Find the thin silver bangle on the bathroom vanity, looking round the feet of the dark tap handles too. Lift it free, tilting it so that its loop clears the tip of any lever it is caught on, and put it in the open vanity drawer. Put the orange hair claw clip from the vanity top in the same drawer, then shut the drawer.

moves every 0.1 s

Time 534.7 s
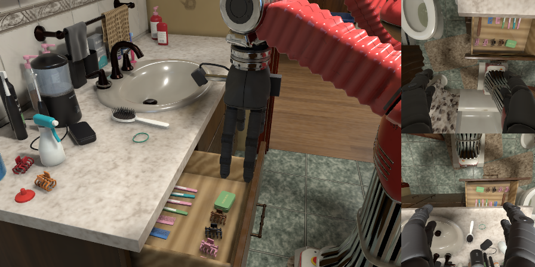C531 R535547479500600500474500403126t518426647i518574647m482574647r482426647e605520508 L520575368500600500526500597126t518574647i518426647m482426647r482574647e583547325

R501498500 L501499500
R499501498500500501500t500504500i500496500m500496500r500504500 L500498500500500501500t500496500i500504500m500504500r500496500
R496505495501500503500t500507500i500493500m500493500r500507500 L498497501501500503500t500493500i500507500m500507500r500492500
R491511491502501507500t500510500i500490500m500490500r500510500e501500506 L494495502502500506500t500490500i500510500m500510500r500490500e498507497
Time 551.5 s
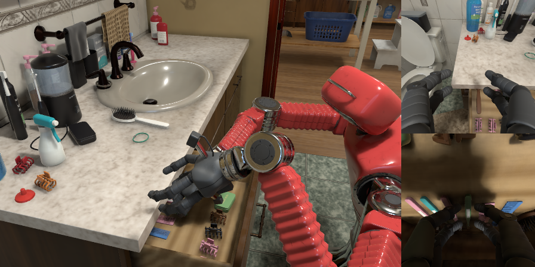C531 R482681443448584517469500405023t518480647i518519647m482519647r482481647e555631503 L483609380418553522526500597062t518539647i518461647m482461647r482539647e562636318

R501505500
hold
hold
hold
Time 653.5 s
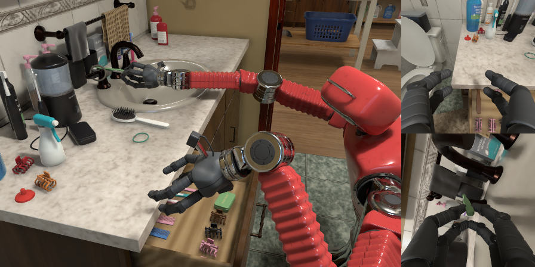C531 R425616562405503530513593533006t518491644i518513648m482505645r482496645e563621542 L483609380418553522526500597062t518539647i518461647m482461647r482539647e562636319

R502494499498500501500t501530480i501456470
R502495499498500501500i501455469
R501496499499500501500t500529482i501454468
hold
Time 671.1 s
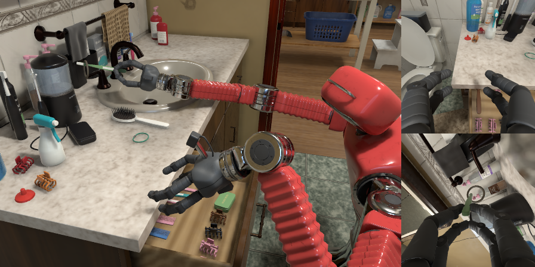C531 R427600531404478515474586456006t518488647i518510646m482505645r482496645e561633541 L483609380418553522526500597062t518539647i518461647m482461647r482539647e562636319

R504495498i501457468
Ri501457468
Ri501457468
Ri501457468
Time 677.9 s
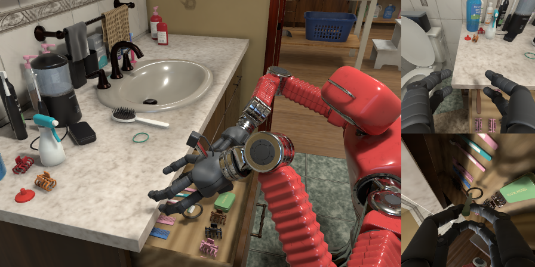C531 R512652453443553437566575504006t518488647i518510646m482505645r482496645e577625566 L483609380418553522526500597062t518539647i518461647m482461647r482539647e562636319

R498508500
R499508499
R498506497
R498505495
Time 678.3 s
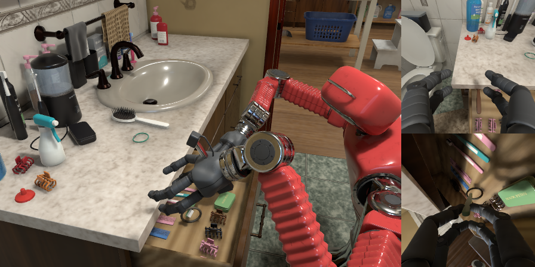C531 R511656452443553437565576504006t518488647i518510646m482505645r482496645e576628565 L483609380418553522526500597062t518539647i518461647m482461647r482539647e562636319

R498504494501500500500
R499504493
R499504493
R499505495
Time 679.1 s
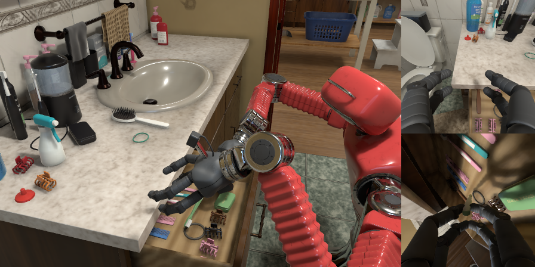C531 R510661447443553437565576505006t518488646i518510646m482505645r482496645e572631561 L483609380418553522526500597062t518539647i518461647m482461647r482539647e562636319

R504501502503497504500
R506500506504496505500
R508498509505495506500
R509497509505495506500t500531480i500456468
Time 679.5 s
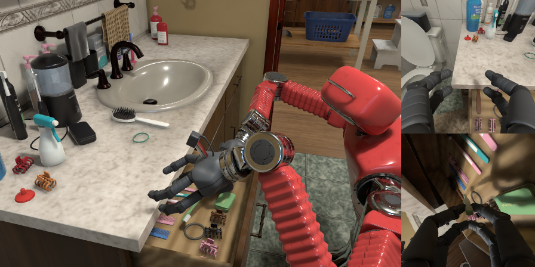C531 R512661450443552437558580514006t519490645i518512647m482505645r482496645e574630564 L483609380418553522526500597062t518539647i518461647m482461647r482539647e562636319

R508493509503496504500
R509490509
R508486510499501499500
R508483510498502498500
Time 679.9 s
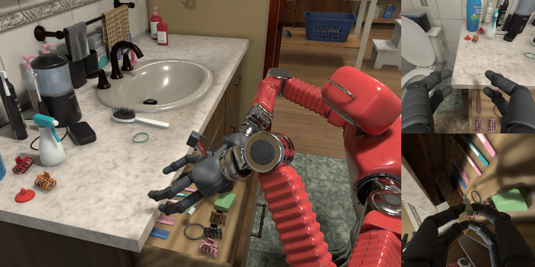C531 R515657454443552436557581515006t519490645i518512647m482505645r482496645e578628568 L483609380418553522526500597062t518539647i518461647m482461647r482539647e562636319

R507479509497504495500
R506477507495506493500
R504479505495506494500t500530481
R503486504496504495500
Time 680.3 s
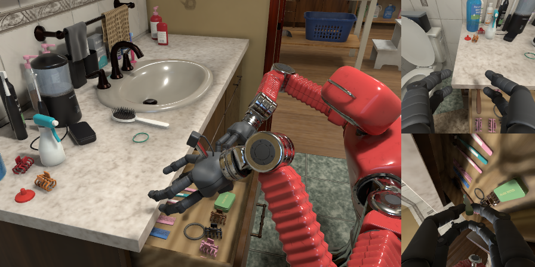C531 R517650457443553437563577507006t519490645i518512647m482505645r482496645e581623570 L483609380418553522526500597062t518539647i518461647m482461647r482539647e562636319

R502492502
hold
Ri500455467
hold
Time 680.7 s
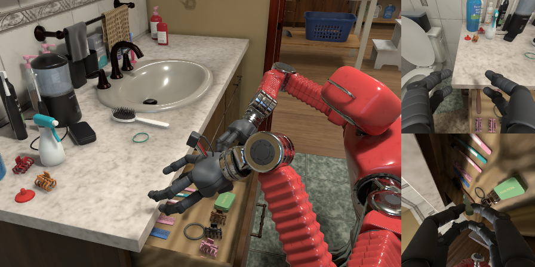C531 R517648458443553437565576504006t519490645i518512647m482505645r482496645e582623571 L483609380418553522526500597062t518539647i518461647m482461647r482539647e562636319

hold
hold
hold
R500499500
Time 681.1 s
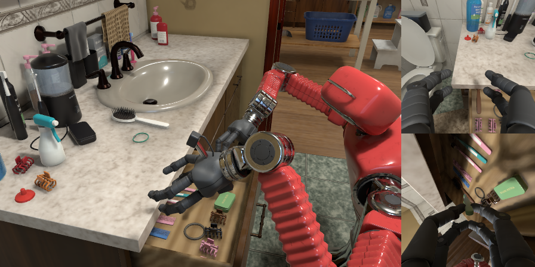C531 R517648458443553437565576505006t519490645i518512647m482505645r482496645e582623570 L483609380418553522526500597062t518539647i518461647m482461647r482539647e562636319

hold
hold
hold
Re502490498
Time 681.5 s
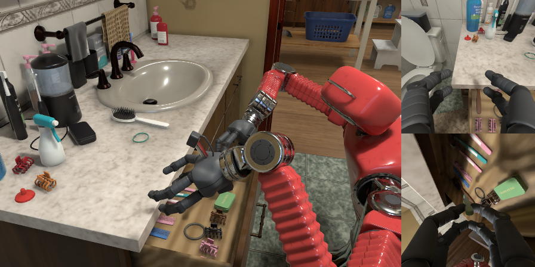C531 R517648458443553437565575504006t519490645i518512647m482505645r482496645e582623570 L483609380418553522526500597062t518539647i518461647m482461647r482539647e562636319

Re506479499
R501498499e507471496
Re508470494
Rt500529482i501455466e509470494
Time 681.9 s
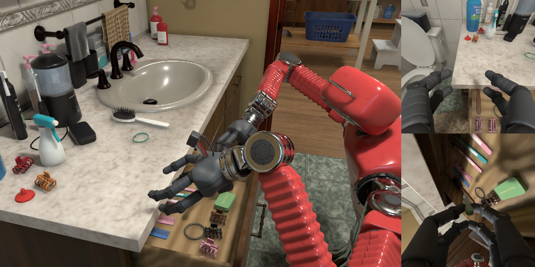C531 R517648457443553437565576504006t519490645i518512647m482505645r482496645e585612569 L483609380418553522526500597062t518539647i518461647m482461647r482539647e562636319

Re509470492
R501498500e509471491
Re509471488
Re509472487
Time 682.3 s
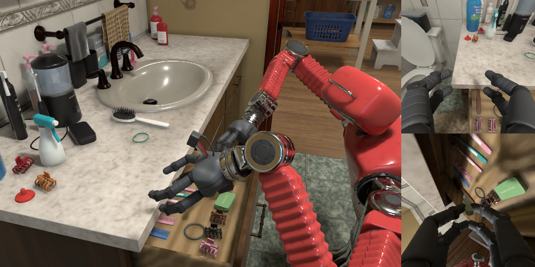C531 R517648457443553437565576504006t519490645i518512647m482505645r482496645e589599565 L483610380418553522526500597062t518539647i518461647m482461647r482539647e562636319

Ri501455465e509474487
Re508477488
Ri501455465
Ri501455466
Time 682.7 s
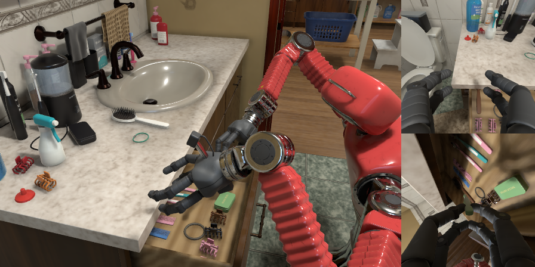C531 R517648457443553437565576504006t519490645i518512647m482505645r482496645e592590561 L483609380418553522526500597062t518539647i518461647m482461647r482539647e562636319

Ri501455466
Ri501455466
Ri501455465
Ri501455465
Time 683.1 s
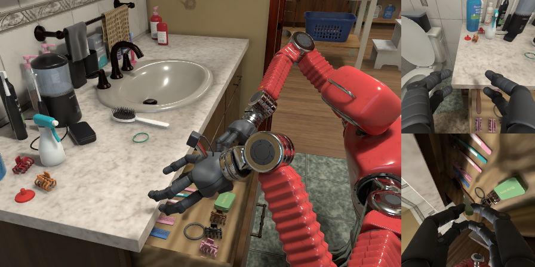C531 R517648457443553437565576504006t519490645i518512647m482505645r482496645e592591561 L483609380418553522526500597062t518539647i518461647m482461647r482539647e562636319

Rt499529483i501455465 Le504497497
Ri501455465 Le506494496
Ri502455465 Le508491495
Ri501454464 Le507491494
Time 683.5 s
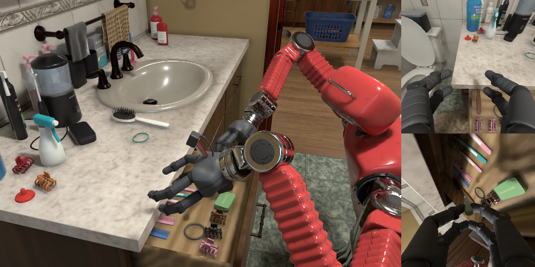C531 R517648457443553437565576505006t518489646i518511647m482505645r482496645e592590561 L483609380418553522526500597062t518539647i518461647m482461647r482539647e564633317

Ri501455465 Le507493496
Rt501530482i501455465e500501501 Le507494497
Ri501455465 Le508493497
Ri501455464
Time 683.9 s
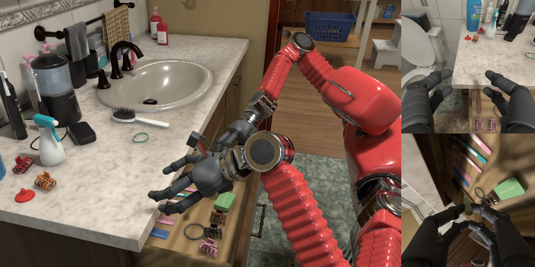C531 R517648457443553437565576505006t518489646i518511647m482505645r482496645e592591561 L483609380418553522526500597062t518539647i518461647m482461647r482539647e567630316

Ri501455464 Le506494498
Ri501455465
Ri501455465 Le507494498
Ri501455465
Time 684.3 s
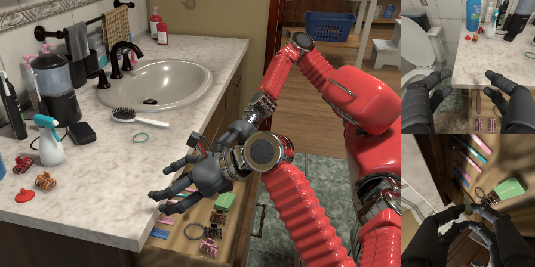C531 R517648457443553437565575504006t518489646i518511647m482505645r482496645e592591561 L483610380418553522526500597062t518539647i518461647m482461647r482539647e569628315

Ri501455465
Ri501455465
Ri501455465
Ri502455465
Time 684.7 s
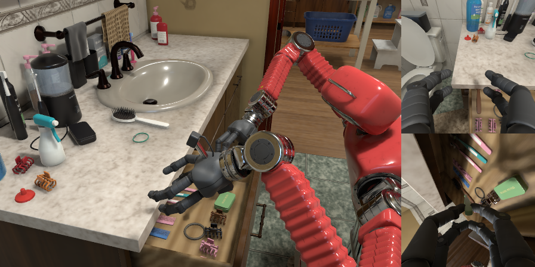C531 R517648457443553437565576505006t518489646i518511647m482505645r482496645e592590561 L483609380418553522526500597062t518539647i518461647m482461647r482539647e570628315

Ri502455465
R500498500500501500500i502455465 L500498500
R500498500500503500500i502455465 L495498502500501501500
R499497499499505499500i502455465e495509503 L489497504
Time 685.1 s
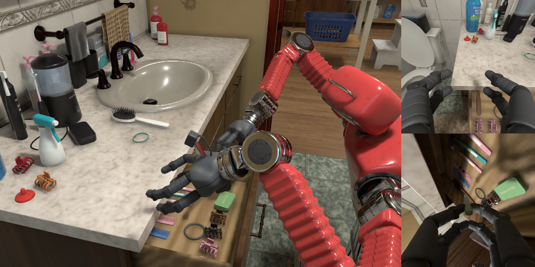C531 R517648457441553439566575503006t518489646i518511647m482505645r482496645e591591561 L482609381418553523527500596062t518539647i518461647m482461647r482539647e569627315

R498495498498508498500t500529483i502455465e492514503 L481497508499502502500e490493505
R497493497497511497500i502455465e488516501 L472496511498504503500
R496491496497515497500i502455465e486514498 L464494514498505504500
R494492496496517496500i502454464 L458495516499505504500
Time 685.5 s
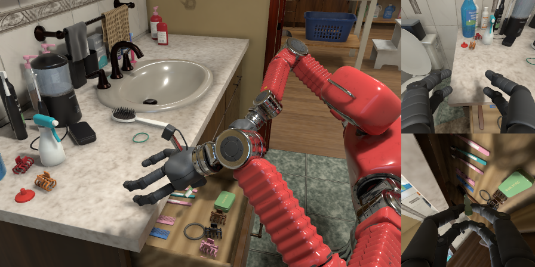C531 R515646456434554448568572487006t518489646i518511647m482505645r482496645e587597561 L468608386418550526532504595062t518539647i518461647m482461647r482539647e564624319

R494494495495517495500i502454464 L454495518499505505500
R494497494494516495500i502455464 L454494518498505505500
R493502492493516496500i502455464 L456494517498505505500
R492507492491516495500i502455464 L455495517498506505500e478493524
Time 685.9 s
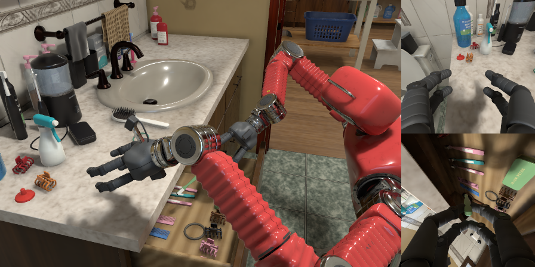C531 R511646454426554460567564463006t518489646i518511647m482505645r482496645e581597555 L448606394417546531539508592062t518539647i518461647m482461647r482539647e552621329

R492510491490515495500i502455464 L454496517499506505500
R493512490490514495500i502455464 L456496517499505505500
R492514490490514495500i502455464 L460500516499504504500
R492514490489514495500i502455464 L464505514499503504500
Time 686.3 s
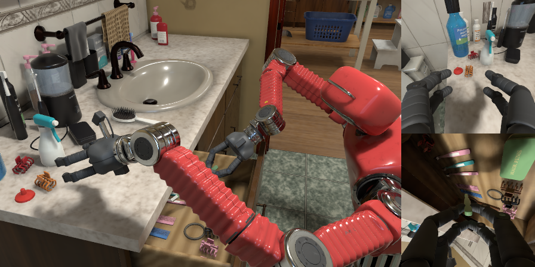C531 R508652450423555468562551441006t518489646i518511647m482505645r482496645e574602548 L429606401417543537546512588062t518539647i518461647m482461647r482539647e542619341

R492513490489514495500i502455464 L469510513
R491511491490515496500i502455464 L475515511500501502500
R490509492490515497500i502455464 L481515509
R490506493490515498500i502455464e489507481 L486513506
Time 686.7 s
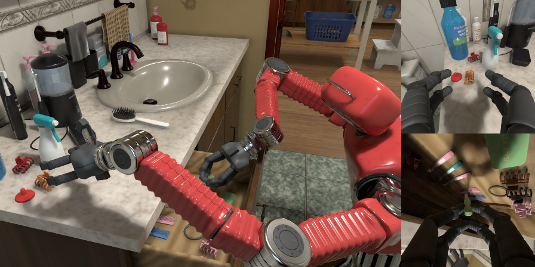C531 R503657447420556476549537421006t518489646i518511647m482505645r482496645e567609541 L419613405417541538547514587062t518539647i518461647m482461647r482539647e536621350

R490503495491515498500i502455464e490506481 L491508504
R489501495491516499500i502455464e490509480 L495505503
R488501496491516500500i502455464e490510481 L498501501
R488501496491517500500i502455464e491508480 L500500500
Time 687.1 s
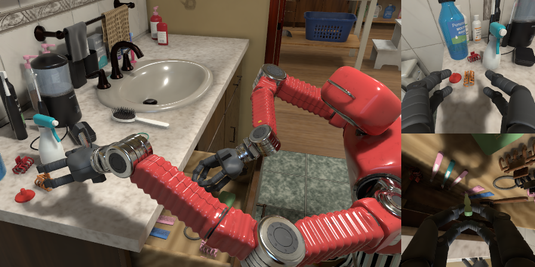C531 R498659445417555488529524407006t518489646i518511647m482505645r482496645e563612532 L416616407417541538547514587062t518539647i518461647m482461647r482539647e534623353

R489500496491516499500i502455464
R489500496491516499500i502455464
R488501496492516500500i502455464
R488500496492516500500i502455464
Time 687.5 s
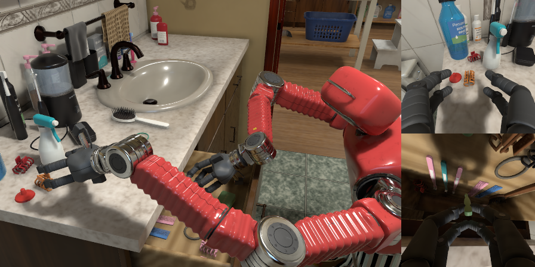C531 R492660444417555501506512401006t518489646i518511647m482505645r482496645e559615523 L416616406417541538546514587062t518539647i518461647m482461647r482539647e534623352

R488500496491516500500i502455464
R488500496491516500500i502455464
R489500496493514500500i502455464
R492499497494511500500i502455464
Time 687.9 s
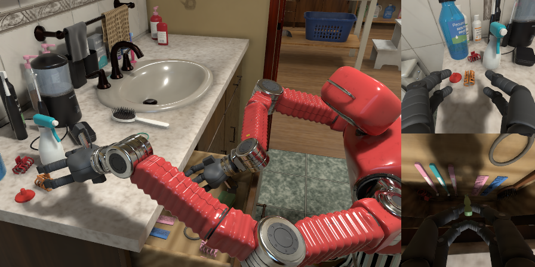C531 R488660443418557512486501401006t518489646i518511647m482505645r482496645e557619514 L416616406417541538546514588062t518539647i518461647m482461647r482539647e534623352

R495498498495508500500i502455464e499501488
R497498499497505500500t499529483i502455464
Ri502455464
R500499500i502455464
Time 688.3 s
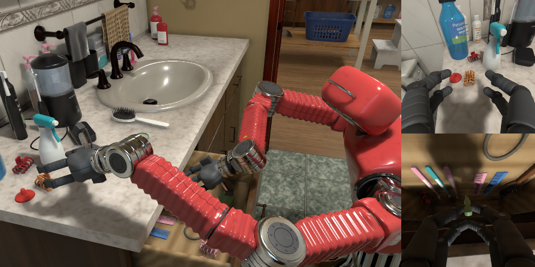C531 R486660442420558516477496403006t517489646i518511647m482505645r482496645e557619511 L416616406417541538546514587062t518539647i518461647m482461647r482539647e534622352

Ri502455464
Ri502455464
Ri502455464
Ri502455464
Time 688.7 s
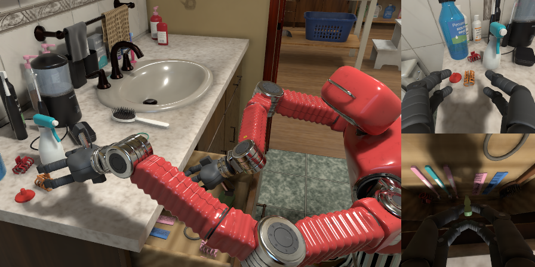C531 R486660442420557516478496403006t517489646i518511647m482505645r482496645e557619511 L416616406417541538546514587062t518539647i518461647m482461647r482539647e534622352

Rt501527485i502457468m500464473r500536473
R501500500t501523489i502462474m500469479r500531479
R501502500501501500500t501520491i502466478m500473483r500527483
R501505499501502499500t500518492i503468481m500476486r500525485
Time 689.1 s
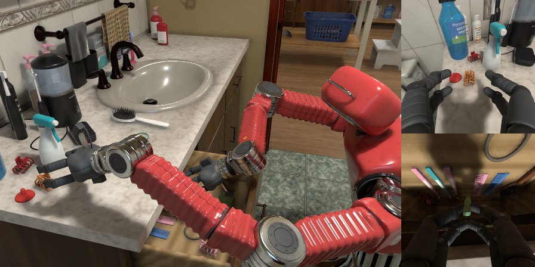C531 R486661442420558517477497403007t518487647i518510646m482505645r482496645e557620511 L416616406417541538546514587062t518539647i518461647m482461647r482539647e534622352

R501507499501502499500t500517492i503471483m500478487r500523487
R501509499501502498500t500517492i503474485m500479488r500521488
R500510500501502496500t500516493i503475486m500481489r500520489
R499511500500501495500i503476487m500481490r500519490
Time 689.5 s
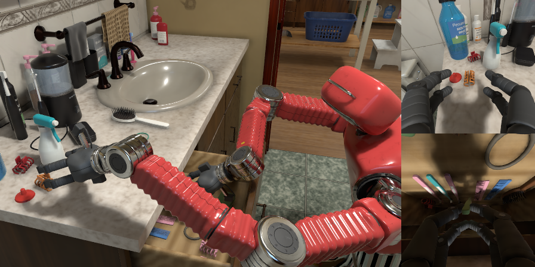C531 R486665442423560520474498403007t518487647i518510646m482506645r482495645e556622508 L416616406417541538546514587062t518539647i518461647m482461647r482539647e534622352

R498512501499501493500t500515494i503476487m500482490
R497512501498500491500i503477488r500518490
R497512501497500490500i503477488m500482491
R496511501497500490500t500515494i503478488m500483491
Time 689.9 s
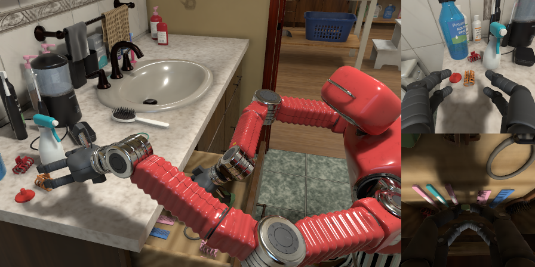C531 R485672443432571518473499404007t518487647i518510646m482506645r482495646e556626508 L416616407417541538546514587062t518539647i518461647m482461647r482539647e534622352

R495511501498499490500i502478489r500517491
R496511501498499492500i502478489
R497510501498500494500i502479489
R497509500499500495500i502479489
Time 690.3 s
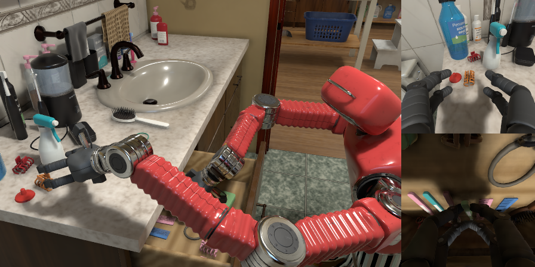C531 R483678443441579516474500404007t518486648i518510646m482506645r482495646e555629507 L416616406417541538546514587062t518539647i518461647m482461647r482539647e534622352

R497508500499500496500i502479489
R498508501499500497500i502479489
R499507501i502479489e500502500
R499505501500500499500i502479489
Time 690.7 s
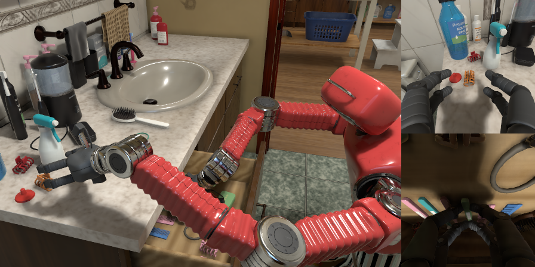C531 R482682443443581515474500403007t518486648i518510646m482506645r482495646e555631506 L416616407417541538546514587062t518539647i518461647m482461647r482539647e534622352

R500501500500500499500i502479490
R500500500i502479490
Rt501515493i502480490
Ri502480490
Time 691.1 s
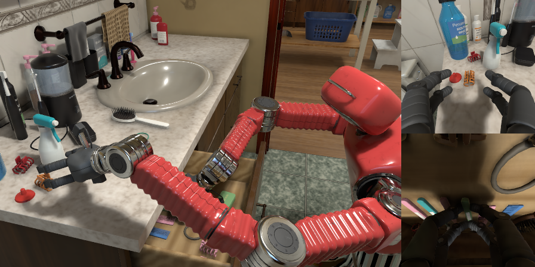C531 R482682443444582515474500403007t518486648i518510646m482506645r482495646e555632506 L416616406417541538546514587062t518539647i518461647m482461647r482539647e534622352

Ri502480490
Ri502480490
Ri502480490
Rt500511496i501485494m500488494r500512494 Lt500498500i500502500m500502500r500498500
